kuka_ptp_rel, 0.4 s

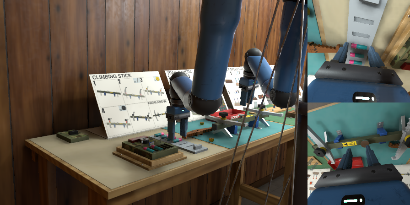R joints 35 -1 122 0 -111 -35, 377 -425 965, 15 -10 -98, 2 99 -10, 42. L joints -33 11 89 0 -100 32, 437 -14 861, 0 0 -100, 1 100 0, 61. Torso joints 749. Base. Camera -431 922 1226, 72 -67 -18, -67 -74 2

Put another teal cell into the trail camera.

R: PTP_REL {A1 0.07, A2 -0.01, A3 0.00, A4 0.04, A5 0.01, A6 -0.05}
L: PTP_REL {A1 0.10, A2 0.01, A3 -1.81, A4 -0.02, A5 1.80, A6 -0.11}
